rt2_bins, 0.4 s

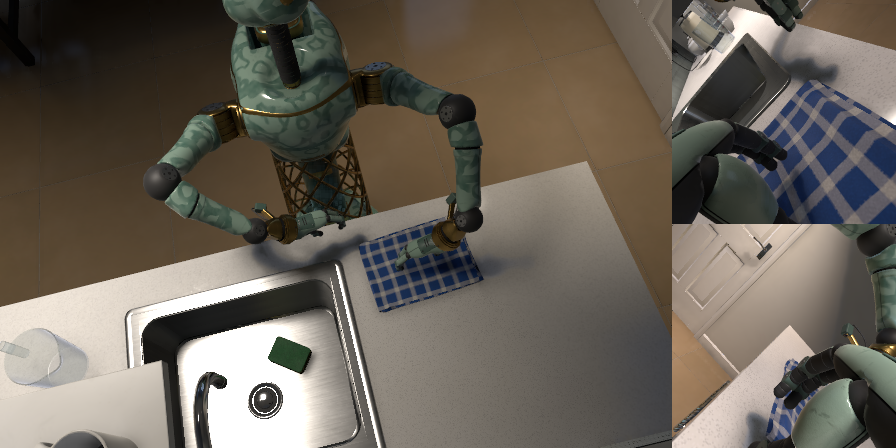R 316 -1 975, -3 34 -94, -8 93 35, 39, tips 12 13 104, 18 65 105, 4 65 105. L 430 183 941, 0 -2 -100, -6 100 -2, 76, tips 13 5 105, 18 -84 106, 3 -83 105. Camera 874 36 2182, -42 -1 -91, 21 97 -11

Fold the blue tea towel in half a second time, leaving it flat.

0 128 128 128 128 128 128 129 128 128 128 128 128 128 128 128 128 127 128 118 130 129 126 14 128 128 128 128 128 128 128 128 128
